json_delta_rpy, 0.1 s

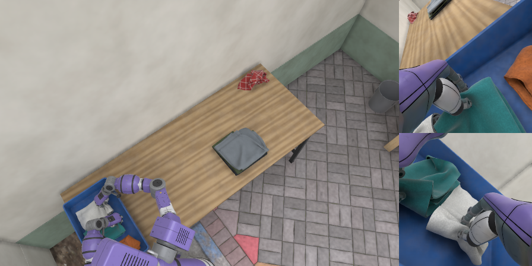R 596 -234 66, 8 2 -100, 54 84 6, 0, tips 19 44 123, 24 61 127, 3 57 125, -12 52 122. L 463 -146 63, 12 10 -99, 53 83 15, 4, tips 15 -41 123, 21 -60 125, 4 -59 125, -13 -55 122. Base. Camera -205 -77 1983, 19 -39 -90, -94 -35 -5

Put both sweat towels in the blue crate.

{"right": {"position": {"x": -1.4, "y": -3.2, "z": -3.9}, "rotation": {"roll": -0.4, "pitch": 0.4, "yaw": 0.0}}, "left": {"position": {"x": -1.5, "y": -2.6, "z": -3.3}, "rotation": {"roll": 0.3, "pitch": 0.1, "yaw": 0.0}, "grip": 0.00}}
